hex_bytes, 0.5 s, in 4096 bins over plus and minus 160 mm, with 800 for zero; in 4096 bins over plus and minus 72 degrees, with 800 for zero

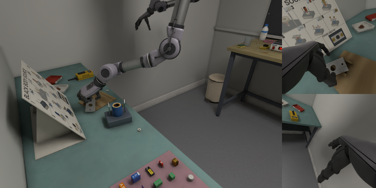R 12 270 1564, 0 100 0, -97 0 26, 96, tips 15 -12 123, 26 105 124, 5 106 125, -16 106 122, -40 102 103. L -298 508 804, -14 96 24, 94 5 32, 39, tips 15 -9 116, 24 -83 117, 5 -43 74, -11 -40 66, -27 -38 60. Base. Camera 564, -1 51 86, 100 2 0

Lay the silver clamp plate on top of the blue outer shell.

80080080080080080000080080080080080080080080080080080080080080080078D8229128117FF80997A800800800800800800800800800800800800800800800800800800
